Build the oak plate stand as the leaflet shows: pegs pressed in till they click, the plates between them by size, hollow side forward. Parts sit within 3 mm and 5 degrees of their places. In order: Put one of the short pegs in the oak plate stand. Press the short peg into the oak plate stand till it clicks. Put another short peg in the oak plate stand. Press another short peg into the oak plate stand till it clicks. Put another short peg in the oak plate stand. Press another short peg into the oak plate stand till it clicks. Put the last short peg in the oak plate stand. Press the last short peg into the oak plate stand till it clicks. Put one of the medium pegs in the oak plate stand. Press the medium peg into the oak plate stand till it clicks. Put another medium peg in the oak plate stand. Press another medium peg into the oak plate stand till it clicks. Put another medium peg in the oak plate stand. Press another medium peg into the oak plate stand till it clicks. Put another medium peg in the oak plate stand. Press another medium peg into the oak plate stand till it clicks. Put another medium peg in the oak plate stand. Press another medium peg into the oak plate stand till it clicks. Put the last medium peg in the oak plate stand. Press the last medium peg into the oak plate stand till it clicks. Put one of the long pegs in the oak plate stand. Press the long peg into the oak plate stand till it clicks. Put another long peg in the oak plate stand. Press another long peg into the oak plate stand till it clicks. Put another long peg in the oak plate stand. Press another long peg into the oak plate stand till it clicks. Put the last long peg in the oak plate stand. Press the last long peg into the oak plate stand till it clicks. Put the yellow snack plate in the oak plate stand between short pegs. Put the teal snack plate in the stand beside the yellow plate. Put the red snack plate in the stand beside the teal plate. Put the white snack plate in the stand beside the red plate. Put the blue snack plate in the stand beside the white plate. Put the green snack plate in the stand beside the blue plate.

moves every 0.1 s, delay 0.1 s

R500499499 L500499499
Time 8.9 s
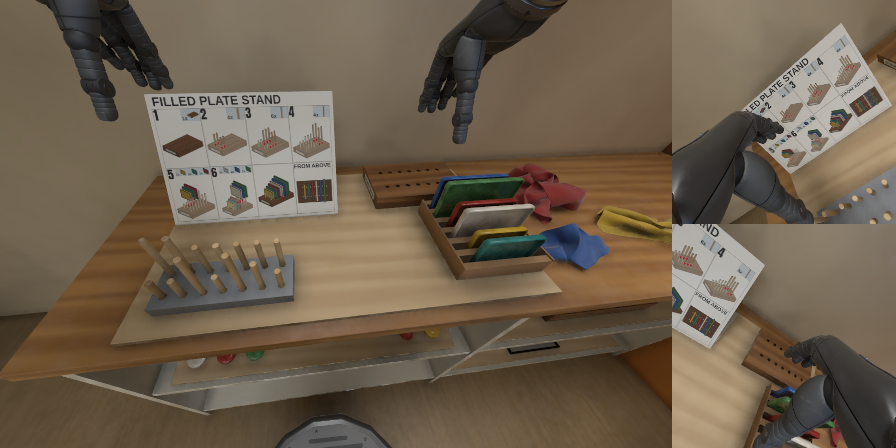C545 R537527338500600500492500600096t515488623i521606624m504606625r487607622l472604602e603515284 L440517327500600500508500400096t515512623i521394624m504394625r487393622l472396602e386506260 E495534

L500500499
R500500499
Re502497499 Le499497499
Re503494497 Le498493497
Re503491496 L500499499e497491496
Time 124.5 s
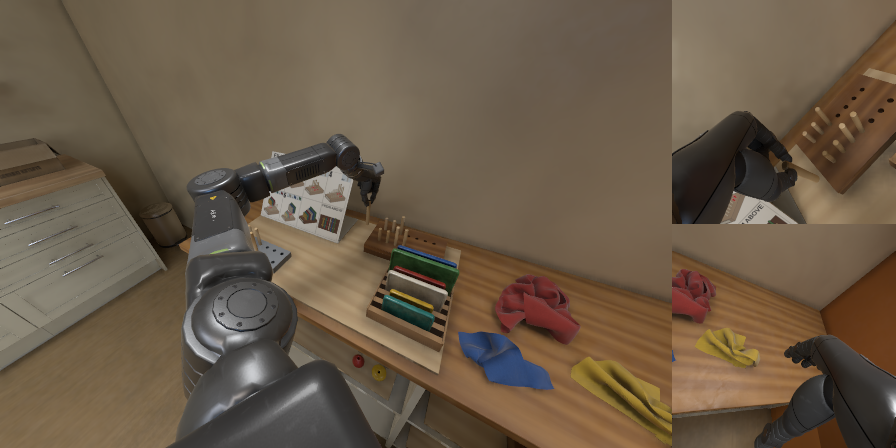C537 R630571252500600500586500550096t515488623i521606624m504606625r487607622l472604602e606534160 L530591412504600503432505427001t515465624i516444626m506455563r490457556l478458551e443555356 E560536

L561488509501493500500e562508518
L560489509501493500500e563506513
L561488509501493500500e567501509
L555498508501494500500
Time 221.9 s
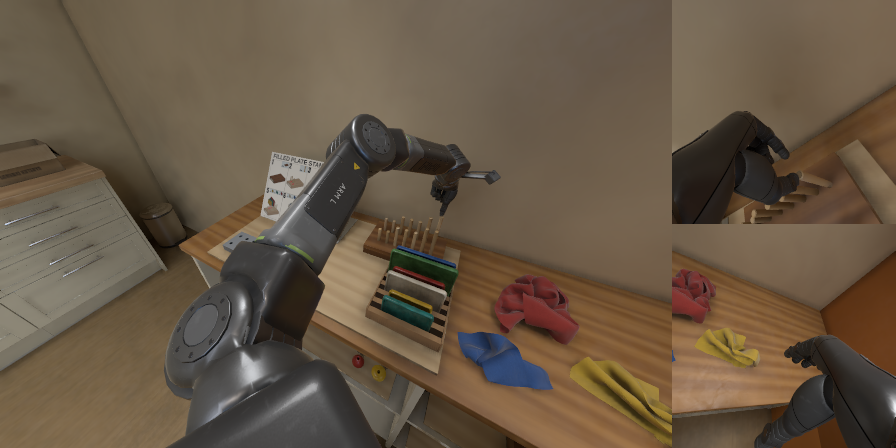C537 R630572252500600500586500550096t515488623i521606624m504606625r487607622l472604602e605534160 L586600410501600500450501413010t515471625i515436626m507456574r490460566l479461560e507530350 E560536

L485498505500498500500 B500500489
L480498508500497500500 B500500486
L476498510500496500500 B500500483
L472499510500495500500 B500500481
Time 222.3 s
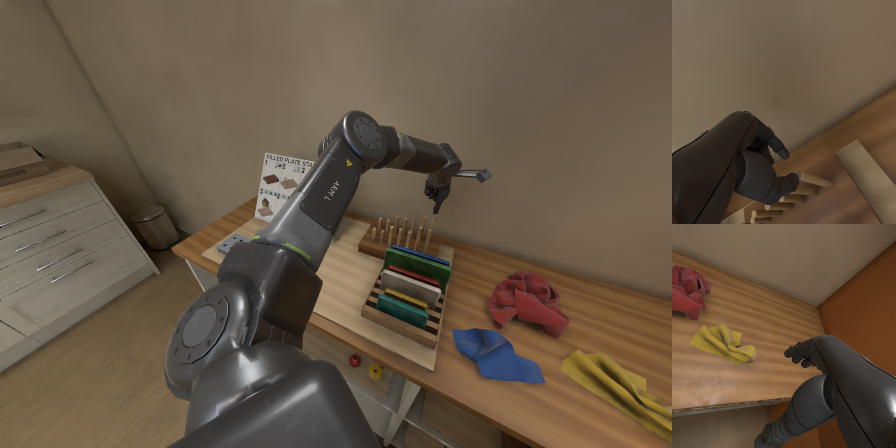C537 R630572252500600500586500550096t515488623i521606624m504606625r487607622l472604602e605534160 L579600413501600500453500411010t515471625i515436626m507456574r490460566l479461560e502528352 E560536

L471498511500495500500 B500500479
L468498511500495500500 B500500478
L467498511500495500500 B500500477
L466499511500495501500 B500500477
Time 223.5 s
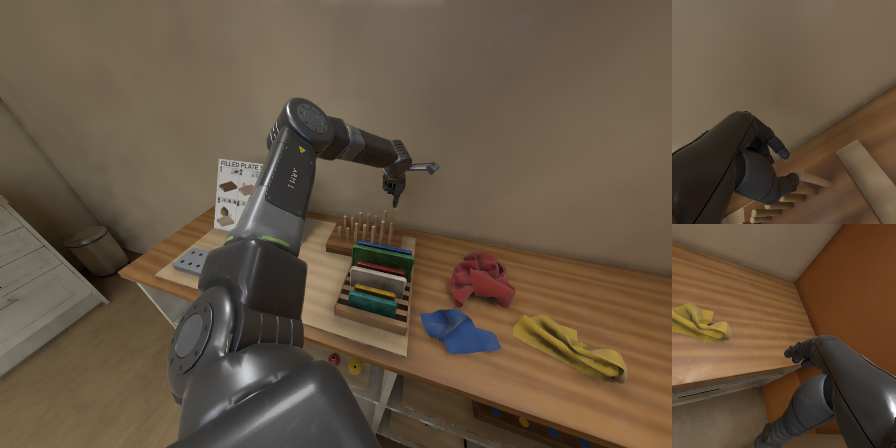C537 R630572252500600500586500550096t515488623i521606624m504606625r487607622l472604602e605534160 L548600424500600500469500405010t515471625i515436626m507456574r490460566l479461560e480524356 E560536

L496498500500499500500
L499498499
hold
hold
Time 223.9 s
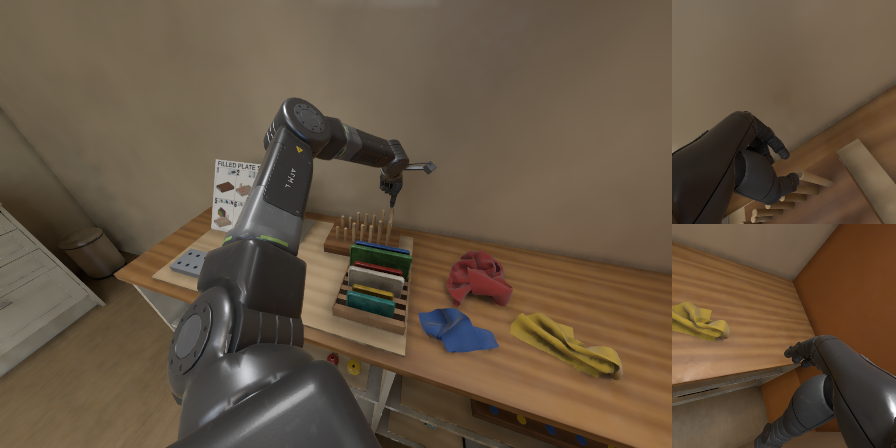C537 R630572252500600500586500550096t515488623i521606624m504606625r487607622l472604602e605534160 L547600424500600500470500405010t515471625i515436626m507456574r490460566l479461560e480524356 E560536

L500499499
L500500500
L501500501
L503500502
L502502502
L501505500
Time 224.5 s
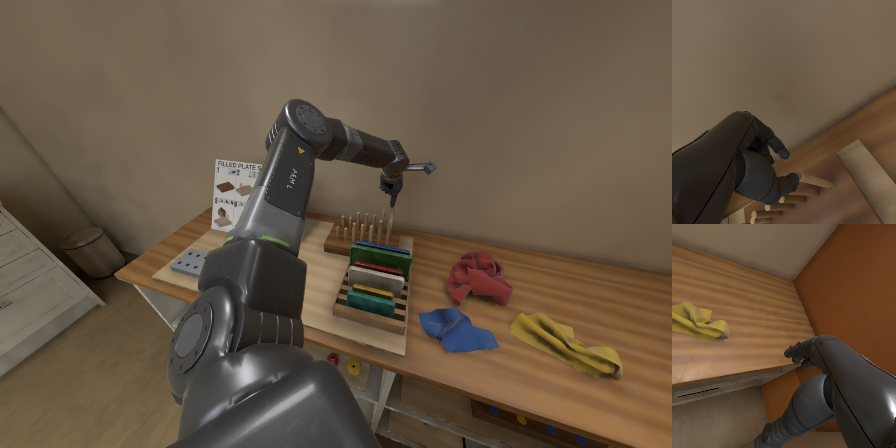C537 R630572252500600500586500550096t515488623i521606624m504606625r487607622l472604602e605534160 L548601425500600500469500405010t515471625i515436626m507456574r490460566l479461560e481525356 E560536

L499508499
L499511498
L498514497
L497517497
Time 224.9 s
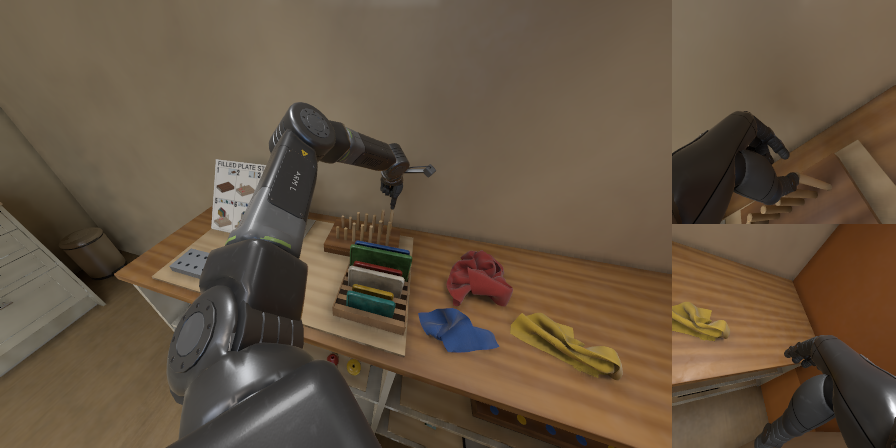C537 R630572252500600500586500550096t515488623i521606624m504606625r487607622l472604602e605534161 L548603426500600500469500405009t515470624i515436626m507456574r490460566l479461560e482527357 E560536

L497515498
L496515499t501503501
Lt501505502
L496514500t501508502
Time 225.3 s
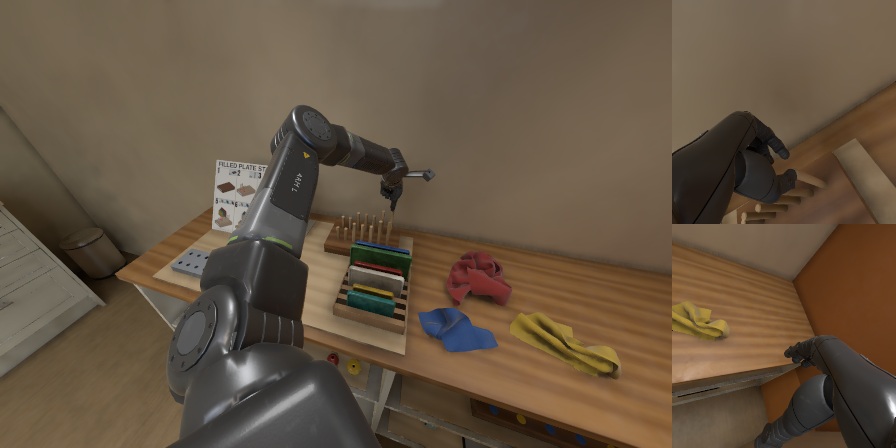C537 R630572252500600500586500550096t515488623i521606624m504606625r487607622l472604602e606534162 L549605426501600501469501405004t515465623i515436626m507456574r490460566l479461560e483527358 E560536

Lt501509503
Lt501511503
Lt501510503
L497507500
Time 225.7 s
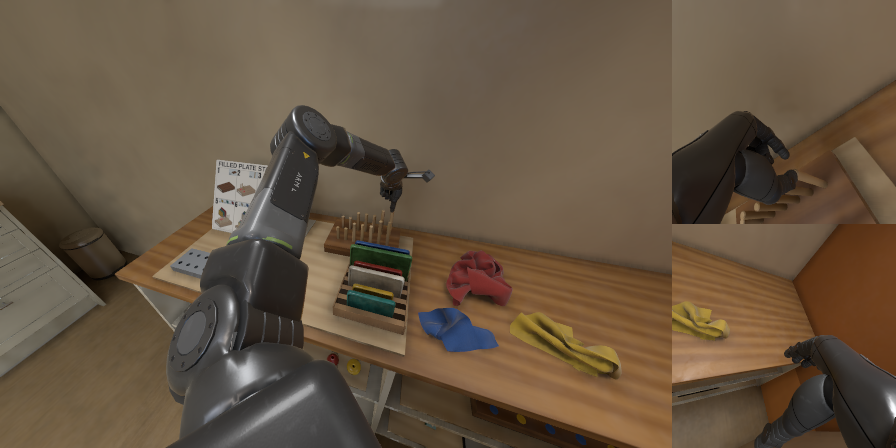C537 R630572252500600500586500550096t515488623i521606624m504606625r487607622l472604602e606534161 L548606425501600500469501405007t515468624i515436626m507456574r490460566l479461560e482527358 E560536

L497500500t502510502
L497488498
L497471494
L495463482t500499500
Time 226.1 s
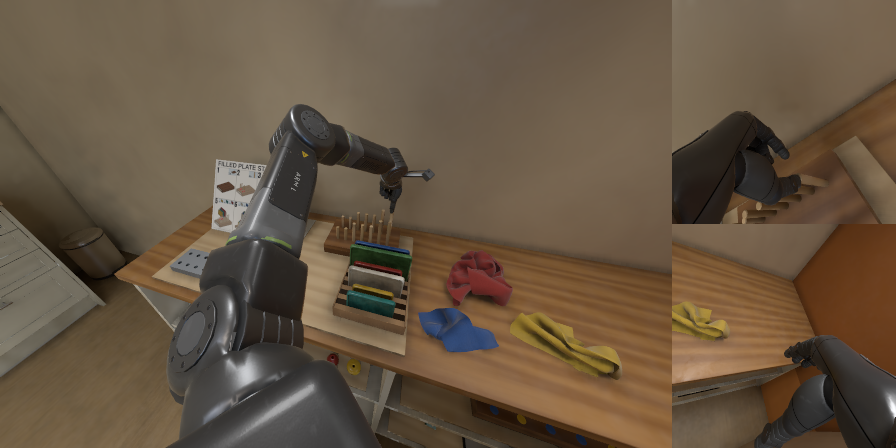C537 R630572252500600500586500550096t515488623i521606624m504606625r487607622l472604602e605534160 L547604424500600500470500405016t516477626i515436626m507456574r490460566l479461560e480525356 E560536

L491468465t499495499
L488482454t499494499
L487492451
L489498457
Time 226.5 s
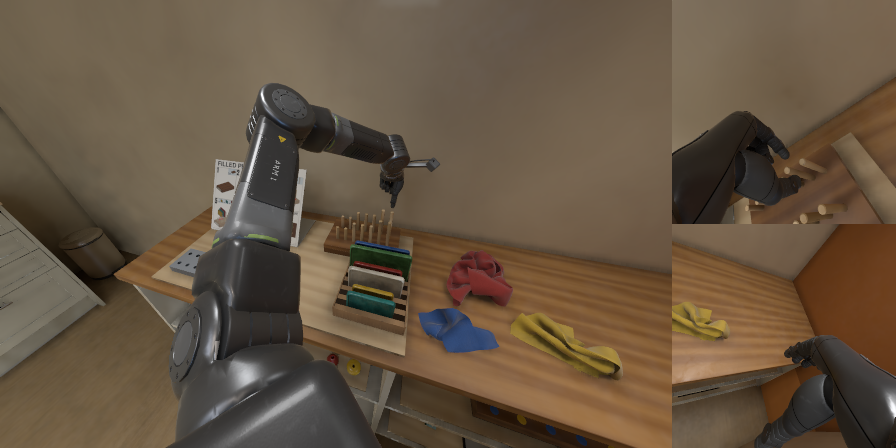C537 R630571252500600500586500550096t515488623i521606624m504606625r487607622l472604602e605534160 L544593412501600501470501405012t516473625i515436626m507456574r490460566l479461560e469517353 E560536

L492500468
L495500480
hold
L499499496
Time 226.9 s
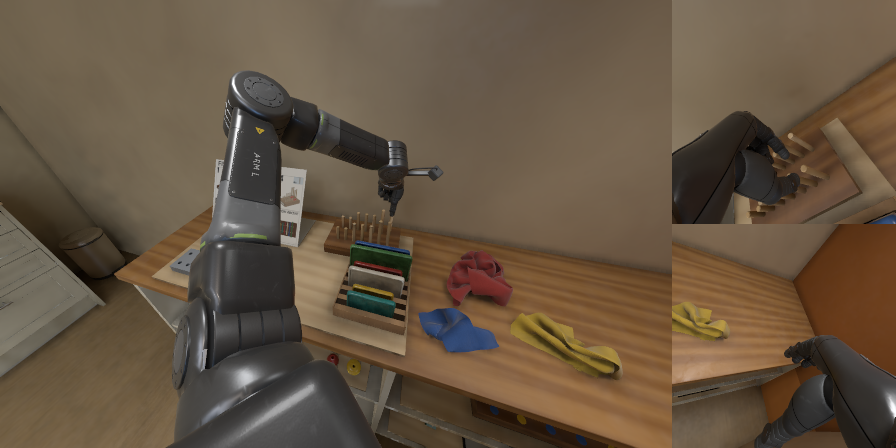C537 R630572252500600500586500550096t515488623i521606624m504606625r487607622l472604602e605534160 L541594401501600501470501405011t515472625i515436626m507456574r490460566l479461560e465514352 E560536

hold
hold
L500498499500501500500
B499501499
B495505497
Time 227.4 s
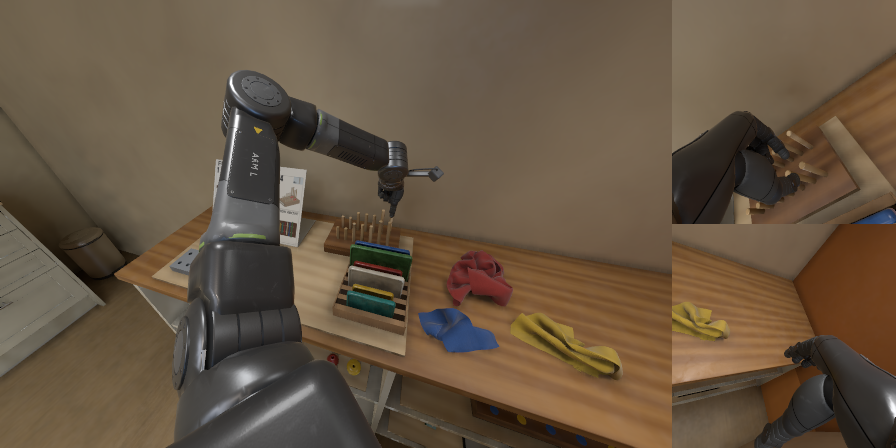C537 R630572252500600500586500550096t515488623i521606624m504606625r487607622l472604602e605534160 L541594401500600500469500405011t515472625i515436626m507456574r490460566l479461560e464515352 E560536

B487513493
L497499499 B477524488
B467534482
B460541478
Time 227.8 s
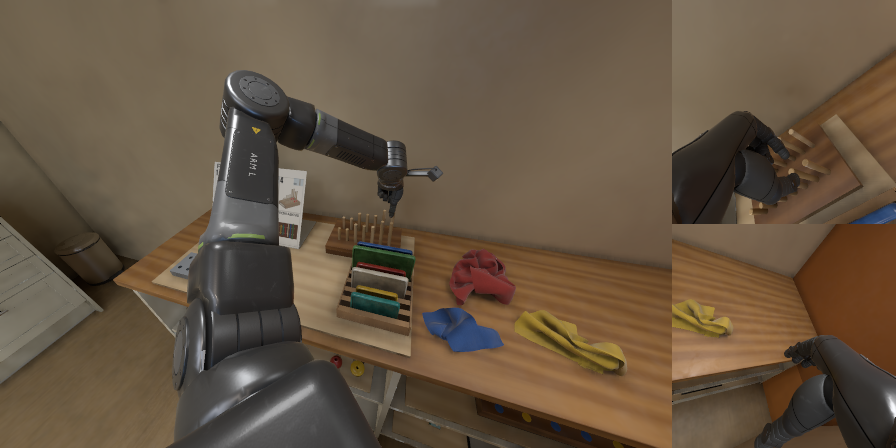C537 R629572252499600500586501550096t515488623i521606624m504606625r487607622l472604602e603534161 L540593401500600500469500405011t515472625i515436626m507456574r490460566l479461560e461515352 E560536

B456545476
B454547476
B454547475
B458543477
